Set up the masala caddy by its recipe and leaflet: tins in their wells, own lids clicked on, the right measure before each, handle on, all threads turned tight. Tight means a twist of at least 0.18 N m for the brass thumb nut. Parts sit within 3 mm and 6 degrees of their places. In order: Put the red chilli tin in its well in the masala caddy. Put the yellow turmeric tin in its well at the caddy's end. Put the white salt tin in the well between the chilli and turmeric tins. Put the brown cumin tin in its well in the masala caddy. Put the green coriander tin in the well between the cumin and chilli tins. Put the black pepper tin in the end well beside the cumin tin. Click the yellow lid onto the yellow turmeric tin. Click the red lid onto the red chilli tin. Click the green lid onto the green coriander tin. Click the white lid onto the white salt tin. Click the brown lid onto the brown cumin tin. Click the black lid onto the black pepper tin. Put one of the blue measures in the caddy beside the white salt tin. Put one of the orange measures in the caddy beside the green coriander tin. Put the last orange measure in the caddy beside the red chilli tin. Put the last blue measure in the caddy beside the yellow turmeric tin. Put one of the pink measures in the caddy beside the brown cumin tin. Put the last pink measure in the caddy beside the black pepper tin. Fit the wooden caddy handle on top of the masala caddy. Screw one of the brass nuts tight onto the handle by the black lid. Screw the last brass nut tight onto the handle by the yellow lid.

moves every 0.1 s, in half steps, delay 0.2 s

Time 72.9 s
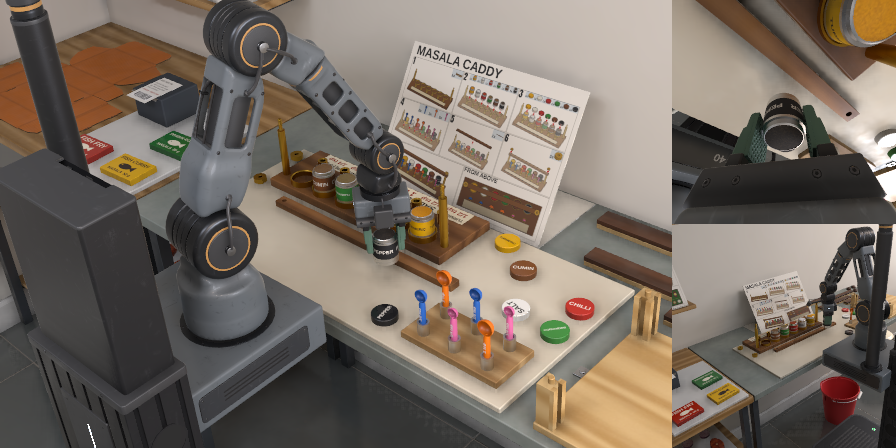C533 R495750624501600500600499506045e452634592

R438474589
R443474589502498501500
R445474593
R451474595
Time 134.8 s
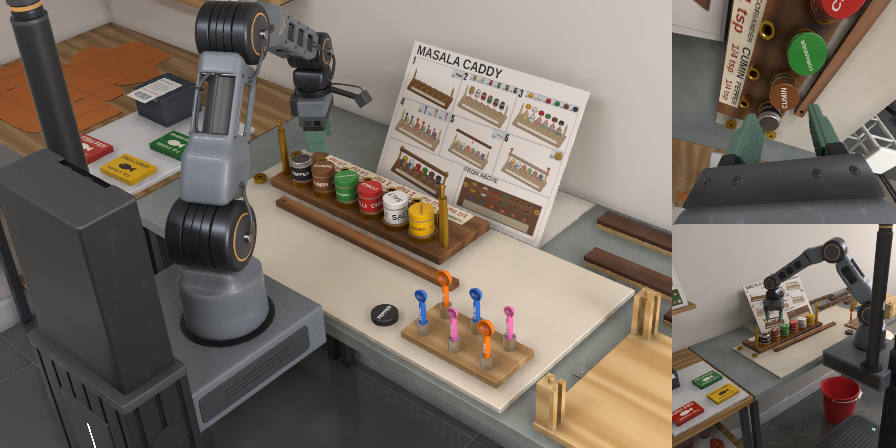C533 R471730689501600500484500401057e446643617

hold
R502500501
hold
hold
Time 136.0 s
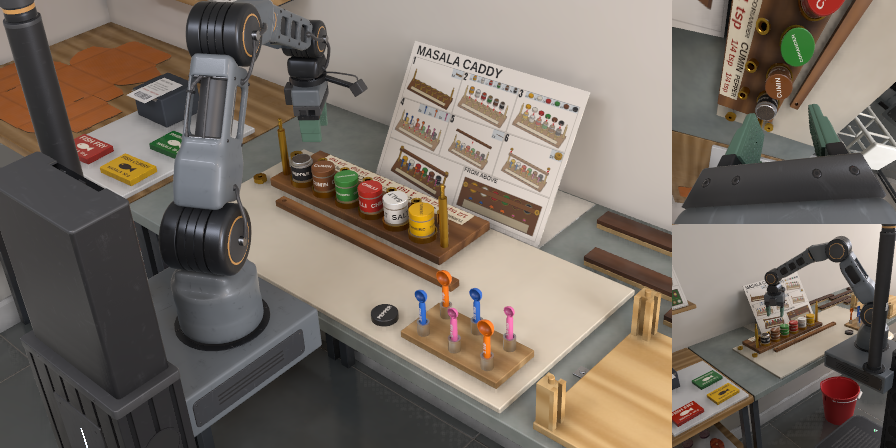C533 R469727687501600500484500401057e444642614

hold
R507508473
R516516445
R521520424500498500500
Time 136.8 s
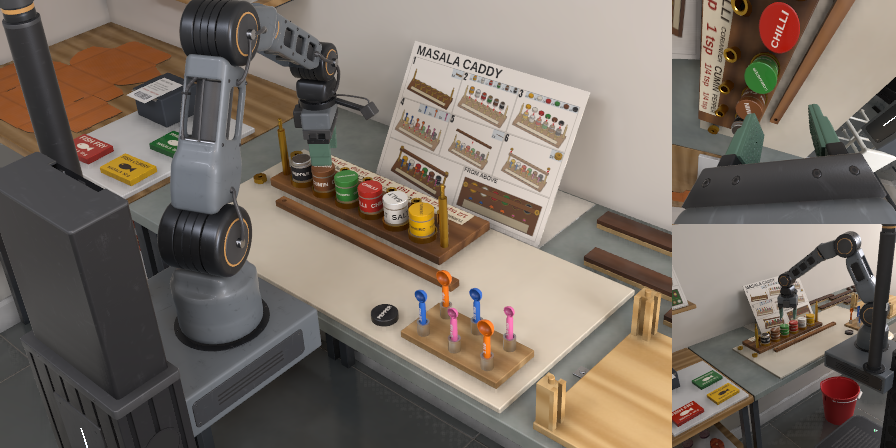C533 R475733666500600500485500401057e444636603

R528528400
R527528402498498499500
R527528402
R528528403
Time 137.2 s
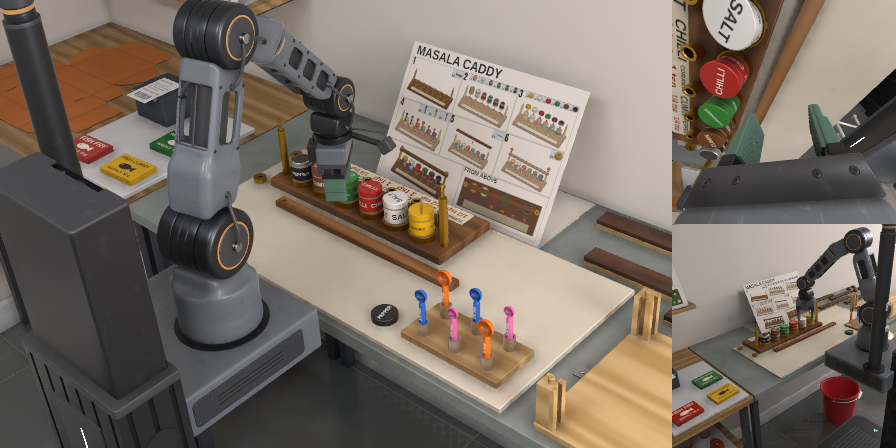C533 R481740643500600500486500401057e444633593

R530528401
R528528403498498499500
R528528400
R530528401498498499500
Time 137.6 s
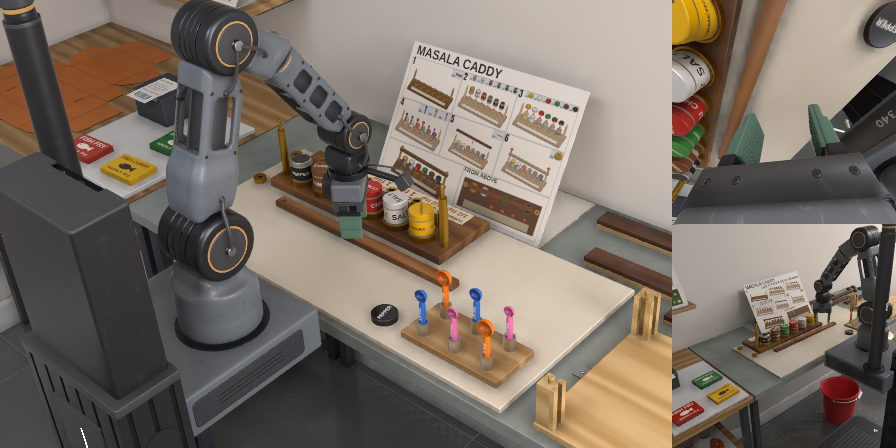C533 R488747619500600500488500401057e445632586

R530528401
R530528401498498499500
R528528407
R520530433
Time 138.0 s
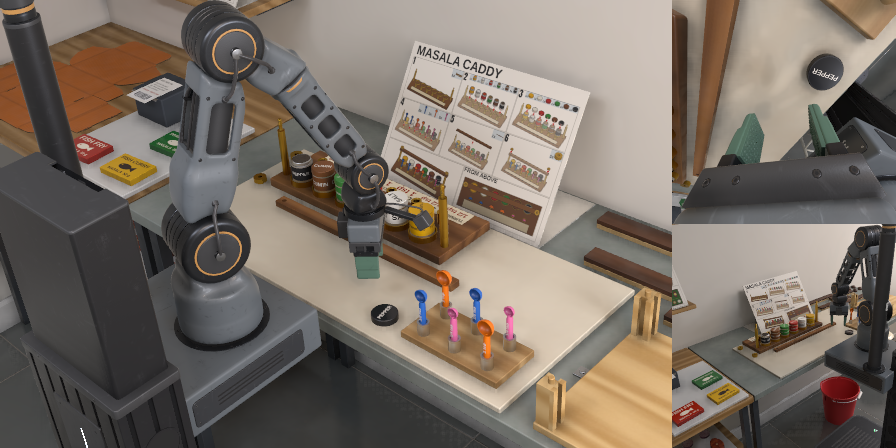C533 R493752599500600501489501401057e449632582

R511528459
R507516483
hold
hold
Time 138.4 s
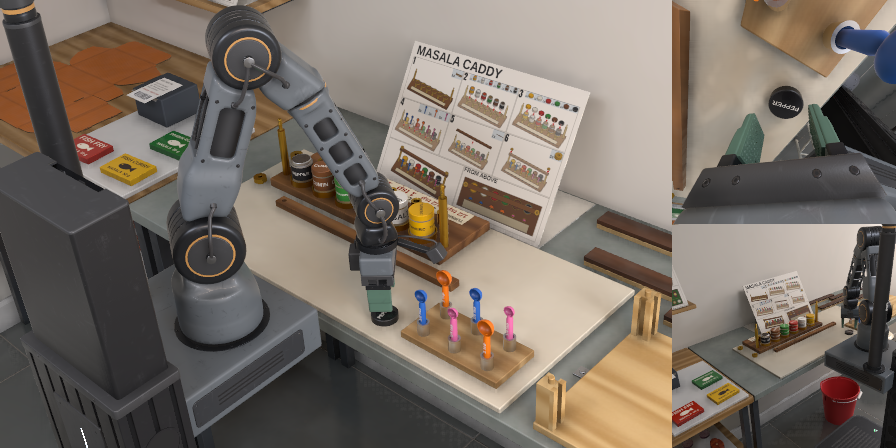C533 R496758589500600500489500401057e455634580

hold
hold
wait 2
R501524498
R501544498
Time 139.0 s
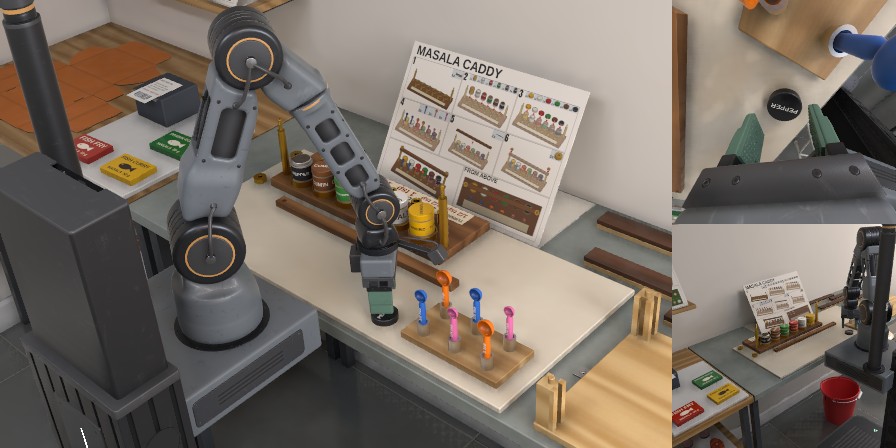C533 R496758589500600500489500401057e455634580

R503546499
R500534500
R498518499
hold
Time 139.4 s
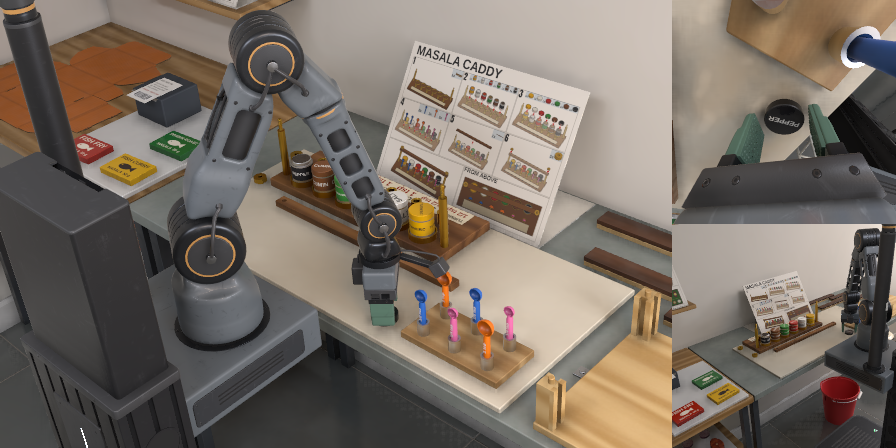C533 R496766589500600500489500401057e465638582

hold
R500502500500500500460
R500502500500500500460
R500502500500500500460
hold
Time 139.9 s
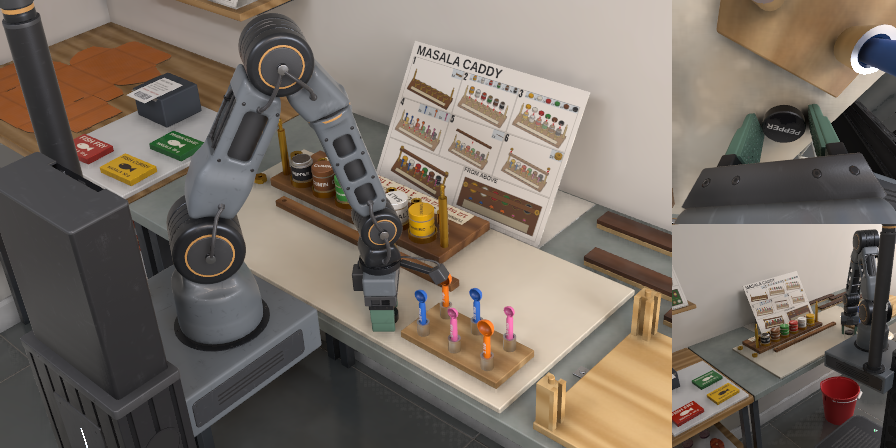C533 R496767589500600500489500401057e466639582

hold
R500502500501498498460
R501502498501498498490
R501502498500500500490
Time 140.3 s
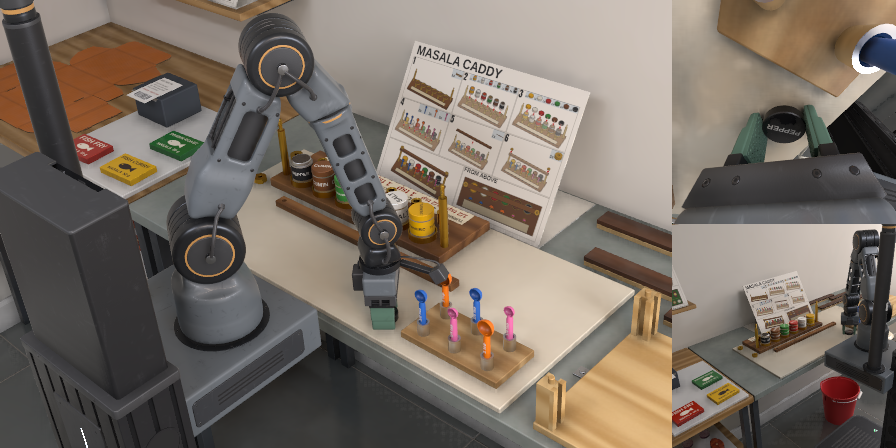C533 R496767589500600500489500401047e466639582

R501488503500500500490
R497464508
R488450531
R480454564
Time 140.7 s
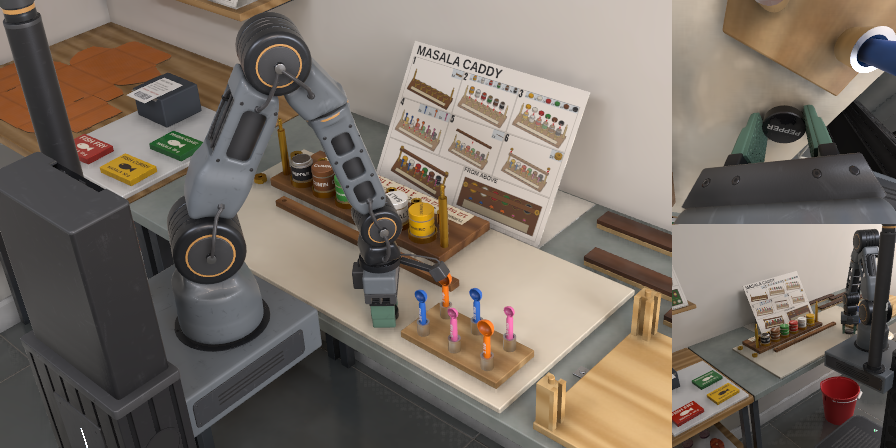C533 R496762591501600500489500401047e462637582

R472464585
R469470593
R467472596
R467474596
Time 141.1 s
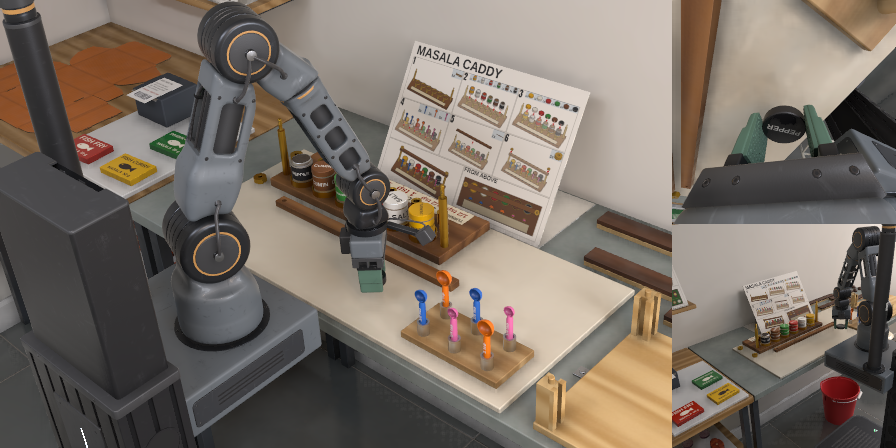C533 R491755607501600499489499401047e451633586

R467476596
R469476598
R469478598
R469482598
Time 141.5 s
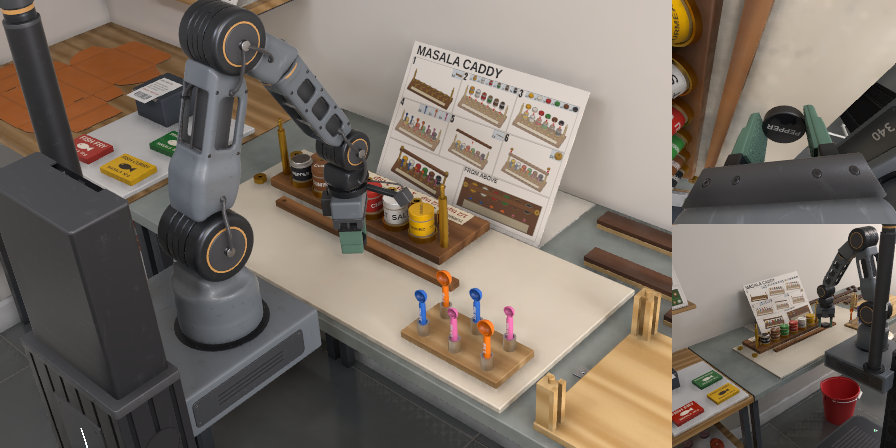C533 R483749631501600499489499401047e446633591

R468484599
R466486601
R466488598
R468490599
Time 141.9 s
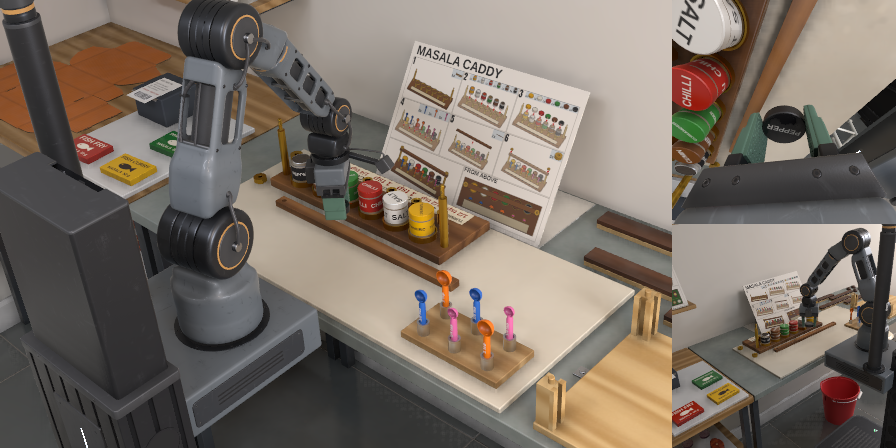C533 R476745650501600499489499401047e445635599

R468494599
R469498598502500501500
R468498599
R468498599
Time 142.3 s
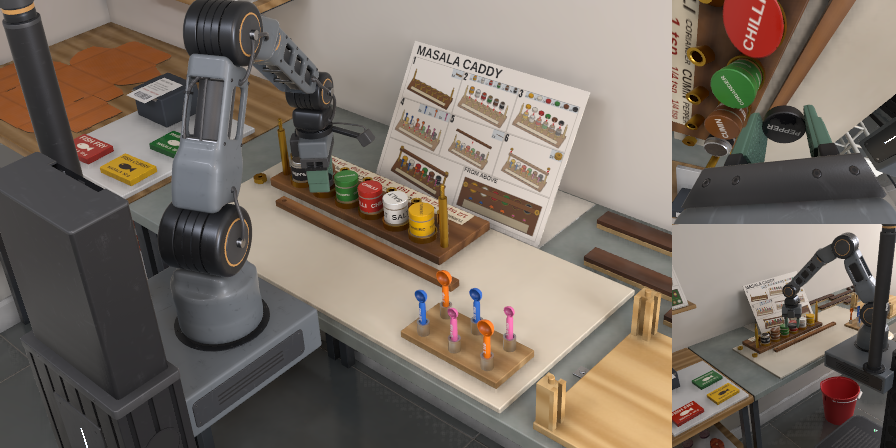C533 R468744674501600499489499401047e444640611

R469500598502500501500
R470500596
R474504579
R483514552
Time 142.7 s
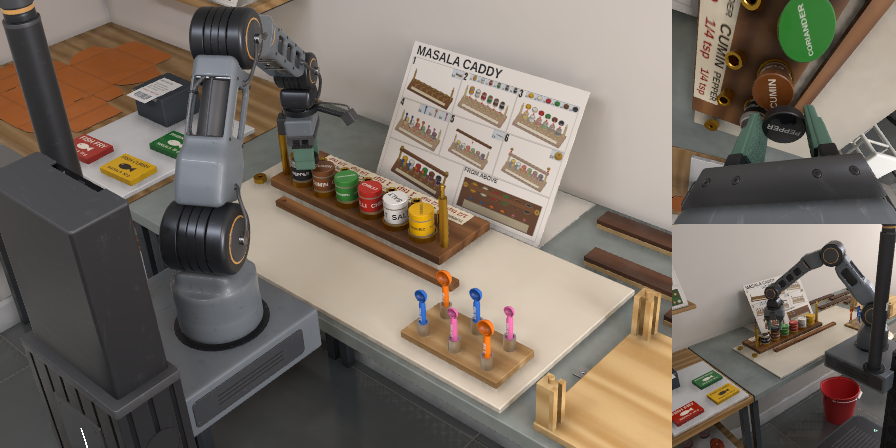C533 R462743693501600500489500401047e443649624

R492516529
hold
hold
hold
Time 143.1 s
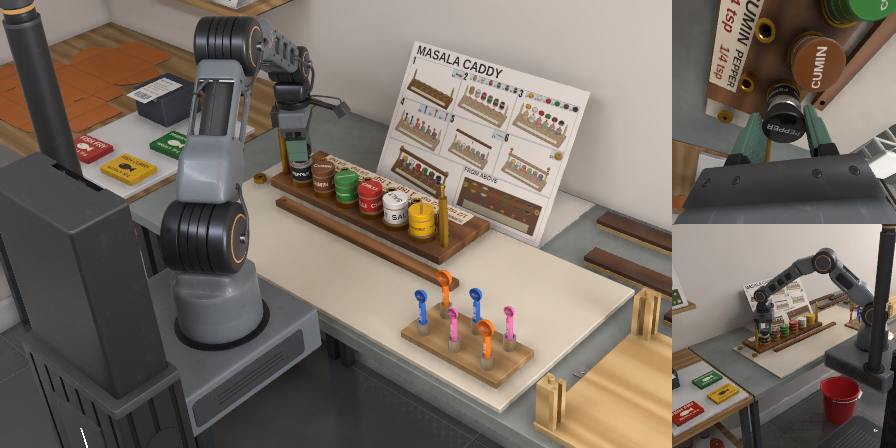C533 R460746701501600500489500401047e443654629

R500500500
hold
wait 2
R500510500
R500518500
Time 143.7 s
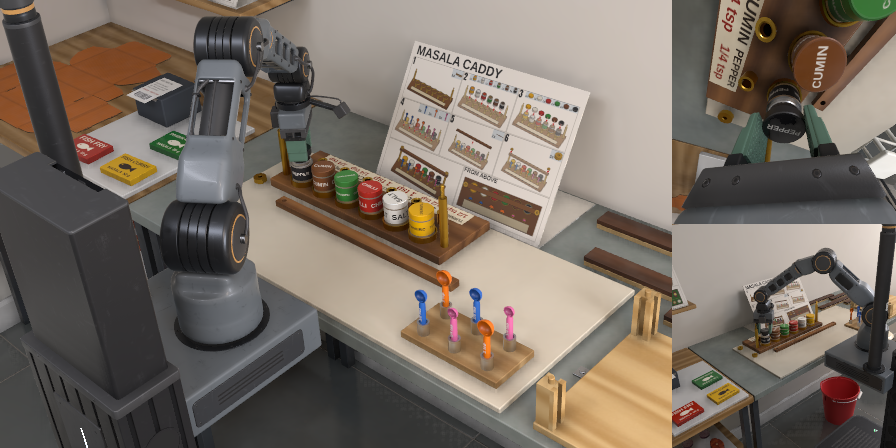C533 R460746701501600500489500401047e443654629

R500520500
R500516500
R500510500
hold
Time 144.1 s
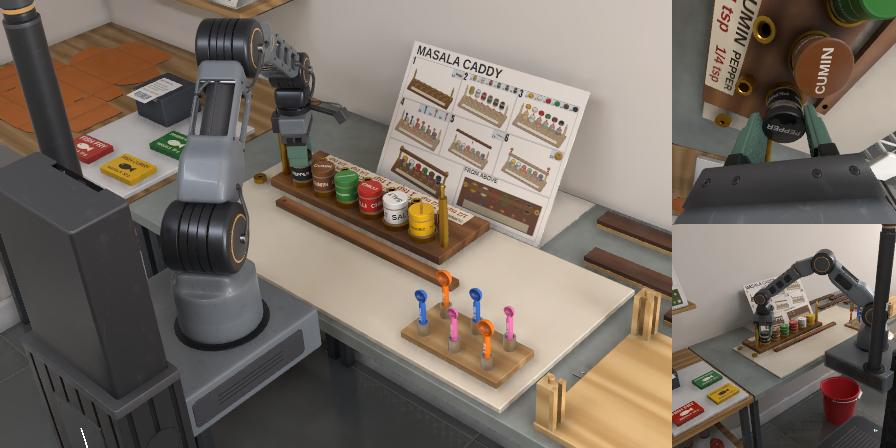C533 R460749701501600500489500401047e443655631

hold
hold
R500506500
R500514500
R500518500
